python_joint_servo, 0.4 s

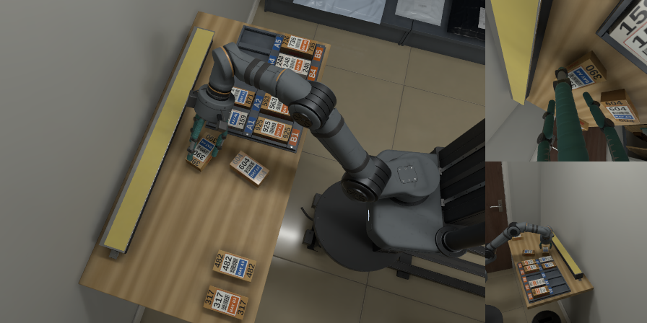R joints -15 42 40 62 6 96 -35, 686 -20 7, 27 49 -83, -39 -73 -56, 80. Torso joints 607. Camera 516 374 1028, 3 -34 -94, -99 -10 0
arm.servo_j([-0.255, 0.734, 0.691, 1.082, 0.100, 1.670, -0.610])
arm.gripper.move(0.080)
torso.move(0.607)

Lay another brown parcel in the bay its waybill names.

arm.servo_j([-0.291, 0.780, 0.719, 1.137, 0.145, 1.586, -0.631])
